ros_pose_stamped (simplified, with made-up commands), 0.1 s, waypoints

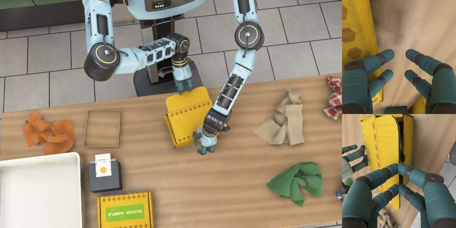R 362 -22 175, 45 1 -89, -89 -4 -45, 0, tips 18 -5 130, 19 3 130, -19 4 129, -19 -4 129. L 576 -11 68, 14 -20 -97, 99 5 14, 15, tips 19 17 131, 19 -14 130, -19 -17 131, -19 17 131. Base. Camera 863 -200 1411, -32 7 -94, 27 96 -2
right_pose: {position: {x: 0.3620, y: -0.0224, z: 0.1754}, orientation: {x: -0.702, y: 0.674, z: -0.163, w: 0.163}}
right_gripper: {position: 0.0000}
right_thumb: {thumb_x: 0.0185, thumb_y: -0.0053, thumb_z: 0.1298}
right_index: {index_x: 0.0186, index_y: 0.0032, index_z: 0.1300}
right_middle: {middle_x: -0.0186, middle_y: 0.0040, middle_z: 0.1287}
right_ring: {ring_x: -0.0186, ring_y: -0.0045, ring_z: 0.1288}
left_pose: {position: {x: 0.5758, y: -0.0106, z: 0.0677}, orientation: {x: 0.690, y: 0.713, z: -0.024, w: 0.124}}
left_gripper: {position: 0.0151}
left_thumb: {thumb_x: 0.0186, thumb_y: 0.0171, thumb_z: 0.1310}
left_index: {index_x: 0.0186, index_y: -0.0142, index_z: 0.1300}
left_middle: {middle_x: -0.0186, middle_y: -0.0170, middle_z: 0.1311}
left_ring: {ring_x: -0.0186, ring_y: 0.0174, ring_z: 0.1306}
base: {forward: 0.0000, left: 0.0000, turn_left: 0.000}

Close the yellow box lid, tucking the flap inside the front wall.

right_pose: {position: {x: 0.3568, y: -0.0219, z: 0.1525}, orientation: {x: -0.685, y: 0.659, z: -0.214, w: 0.224}}
right_gripper: {position: 0.0005}
right_thumb: {thumb_x: 0.0185, thumb_y: -0.0025, thumb_z: 0.1286}
right_index: {index_x: 0.0186, index_y: -0.0038, index_z: 0.1271}
right_middle: {middle_x: -0.0186, middle_y: 0.0000, middle_z: 0.1275}
right_ring: {ring_x: -0.0186, ring_y: 0.0003, ring_z: 0.1273}
left_pose: {position: {x: 0.5730, y: -0.0109, z: 0.0659}, orientation: {x: 0.689, y: 0.714, z: -0.025, w: 0.123}}
left_gripper: {position: 0.0191}
left_thumb: {thumb_x: 0.0185, thumb_y: 0.0188, thumb_z: 0.1308}
left_index: {index_x: 0.0186, index_y: -0.0175, index_z: 0.1308}
left_middle: {middle_x: -0.0186, middle_y: -0.0165, middle_z: 0.1311}
left_ring: {ring_x: -0.0186, ring_y: 0.0177, ring_z: 0.1306}
base: {forward: 0.0000, left: 0.0001, turn_left: 0.001}
